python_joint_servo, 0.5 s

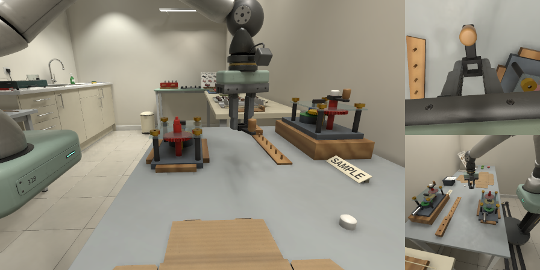R joints -43 43 -51 98 39 58 53, 570 73 916, 0 0 -100, -96 -27 0, 25. Torso joints 492. Base. Camera 451 -409 1029, 5 96 -28, 100 -6 -1
arm.servo_j([-0.758, 0.755, -0.894, 1.706, 0.682, 1.019, 0.921])
arm.gripper.move(0.025)
torso.move(0.492)
base.move(0.000, 0.000, 0.000)

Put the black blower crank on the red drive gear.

arm.servo_j([-1.156, 0.545, -1.122, 2.006, 0.603, 0.972, 1.236])
arm.gripper.move(0.000)
